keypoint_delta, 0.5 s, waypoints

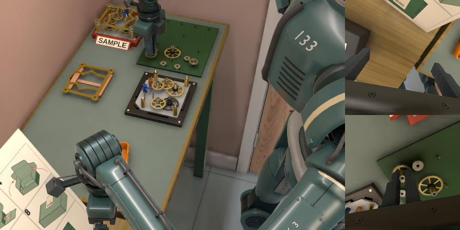R -53 899 1107, 2 100 -1, 48 0 88, 10. L -113 803 464, 0 100 0, 3 0 100, 110. Base. Camera 940, 1 73 68, 100 -1 0

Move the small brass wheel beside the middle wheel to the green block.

R500502501493499485507500512 L500500500 B500500500
